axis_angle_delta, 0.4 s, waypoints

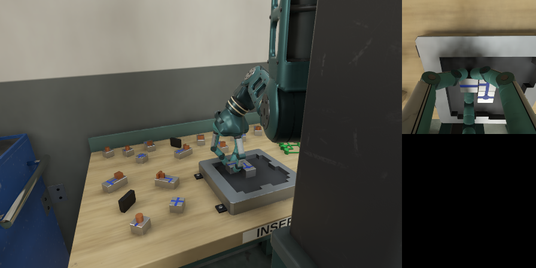R 336 -6 49, 1 2 -100, -43 -90 -2, 24, tips 0 -12 150, 10 6 150, -33 19 152. Base. Camera -218 223 366, 90 -23 -36, -27 -96 -5

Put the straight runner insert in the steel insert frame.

position: 0.0 0.0 -0.3; gripper: 1.0; thumb: 0.0 0.0 0.0; index: 0.0 0.1 0.0; middle: 0.2 -0.2 -0.1
base: 0.0 0.0 0.0
